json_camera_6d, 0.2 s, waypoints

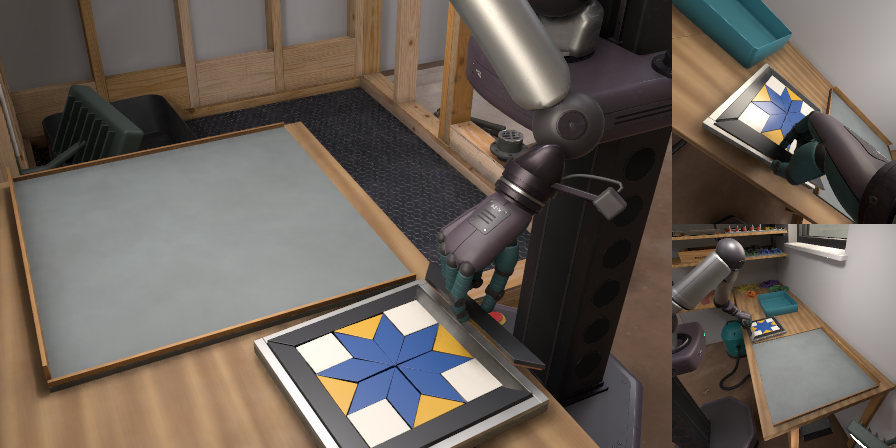R 165 100 895, 0 82 57, -87 28 -40, 10, tips 15 29 125, 15 64 125, 7 44 66, -10 42 58, -22 41 53. Base. Camera 650, 0 -83 -57
{"arm": {"position": [0.165, 0.100, 0.895], "rotation": [0.489, 0.494, -0.719, -0.872, 0.279, -0.402], "gripper": 0.010, "thumb": [0.015, 0.029, 0.125], "index": [0.015, 0.064, 0.125], "middle": [0.007, 0.044, 0.066], "ring": [-0.010, 0.042, 0.058], "little": [-0.022, 0.041, 0.053]}, "base": [0.000, 0.000, 0.000]}

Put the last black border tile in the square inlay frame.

{"arm": {"position": [0.170, 0.104, 0.892], "rotation": [0.490, 0.493, -0.719, -0.872, 0.279, -0.402], "gripper": 0.000, "thumb": [0.015, 0.035, 0.123], "index": [0.016, 0.057, 0.123], "middle": [0.007, 0.044, 0.066], "ring": [-0.010, 0.042, 0.058], "little": [-0.021, 0.041, 0.053]}, "base": [0.000, 0.000, 0.000]}
